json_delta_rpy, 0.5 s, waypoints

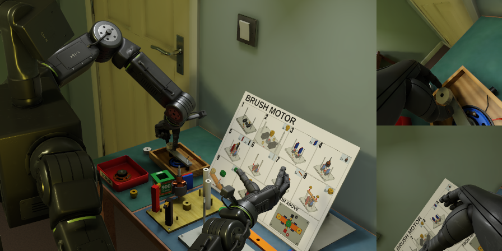R 505 -220 250, 43 89 16, 90 -43 1, 81, tips 13 -10 103, 18 89 104, 3 90 105, -11 90 102, -24 88 86. L 521 309 56, 1 0 -100, 4 -100 0, 22, tips 13 -16 104, 13 -63 105, 5 -36 62, -8 -34 55, -18 -33 50. Base. Camera -99 -1059 884, 40 80 -45, 90 -45 0

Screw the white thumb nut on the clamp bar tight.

{"right": {"position": {"x": 0.0, "y": -0.3, "z": 0.0}, "rotation": {"roll": -0.1, "pitch": 0.0, "yaw": 0.0}}, "left": {"position": {"x": 0.4, "y": 0.9, "z": -0.9}, "rotation": {"roll": 0.2, "pitch": 0.5, "yaw": -2.4}, "grip": 0.13, "thumb": {"thumb_x": 0.1, "thumb_y": -6.9, "thumb_z": 0.0}, "index": {"index_x": 0.0, "index_y": 9.8, "index_z": 0.1}, "middle": {"middle_x": 0.0, "middle_y": 0.0, "middle_z": 0.1}, "ring": {"ring_x": 0.0, "ring_y": -0.1, "ring_z": -0.6}, "little": {"little_x": 0.3, "little_y": -0.1, "little_z": -0.7}}, "base": {"forward": -0.1, "left": 0.0, "turn_left": 0.0}}
